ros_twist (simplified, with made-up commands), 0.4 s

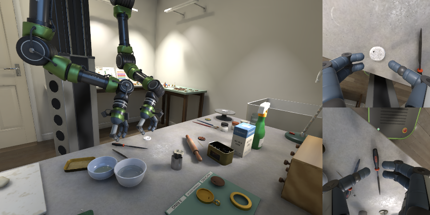R 281 -151 34, 0 0 -100, -14 99 0, 24, tips 0 -21 129, 12 20 131, -12 20 131. L 368 -27 32, 0 0 -100, -24 -97 0, 49, tips 0 33 129, 12 -32 131, -12 -32 131. Base. Camera 642 -701 360, -28 93 -25, 95 30 5

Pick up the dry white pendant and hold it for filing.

right_twist: {linear: {x: 0.000, y: 0.000, z: 0.000}, angular: {x: 0.00, y: 0.00, z: 0.00}}
right_gripper: {position: 0.024}
right_thumb: {thumb_x: 0.000, thumb_y: 0.000, thumb_z: 0.000}
right_index: {index_x: 0.000, index_y: 0.000, index_z: 0.000}
right_middle: {middle_x: 0.000, middle_y: 0.000, middle_z: 0.000}
left_twist: {linear: {x: 0.003, y: -0.005, z: -0.024}, angular: {x: 0.00, y: 0.00, z: 0.00}}
left_gripper: {position: 0.049}
left_thumb: {thumb_x: 0.000, thumb_y: 0.000, thumb_z: 0.000}
left_index: {index_x: 0.000, index_y: 0.000, index_z: 0.000}
left_middle: {middle_x: 0.000, middle_y: 0.000, middle_z: 0.000}
cmd_vel: {linear: {x: 0.000, y: 0.000}, angular: {z: 0.000}}
